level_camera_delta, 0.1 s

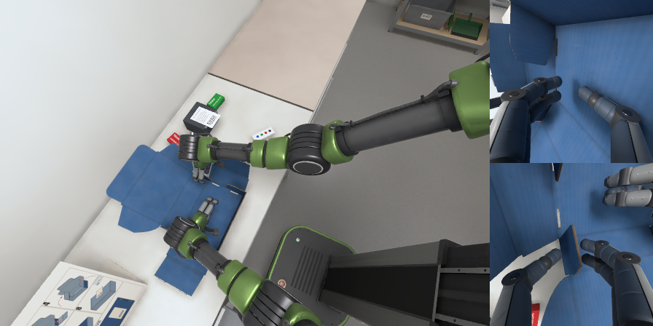R -193 829 337, -14 96 -25, -35 -28 -89, 26, tips 0 -22 146, 12 21 147, -12 21 147. L -161 874 224, 33 59 73, -26 80 -54, 22, tips 0 18 144, 12 -21 146, -12 -21 146. Base. Camera 903, -4 91 42, 100 4 0

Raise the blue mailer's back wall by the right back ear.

R499502500500500500501t500500500i500500500m500501500 L503511498502500498537t500537503i500500500m500500500 B500500500
